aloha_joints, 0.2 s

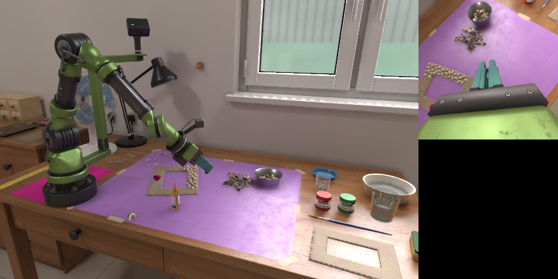R joints 14 21 16 117 62 33 62, 466 119 134, 46 54 -70, 76 -65 1, 9. Camera 755 -638 502, -33 89 -32, 94 35 0
[0.238, 0.370, 0.281, 2.037, 1.077, 0.584, 1.076, 0.09]

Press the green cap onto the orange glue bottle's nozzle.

[0.303, 0.247, 0.297, 2.220, 1.183, 0.605, 0.949, 0.00]
